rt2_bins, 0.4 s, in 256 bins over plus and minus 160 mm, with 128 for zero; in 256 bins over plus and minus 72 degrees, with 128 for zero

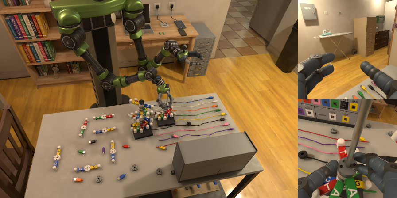R 647 138 893, 81 -30 -50, -22 -95 22, 27, tips 0 -23 145, 12 19 146, -12 23 147. L 571 438 1099, 81 58 -2, 58 -81 -14, 43, tips 0 31 145, 12 -30 146, -12 -30 146. Base. Camera 1310 -426 1837, -59 38 -72, 52 85 2

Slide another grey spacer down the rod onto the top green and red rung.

0 128 128 129 128 128 128 205 128 126 128 128 127 128 128 132 129 128 128 128 128 128 128 167 128 128 128 128 128 128 128 128 128 128 128 128
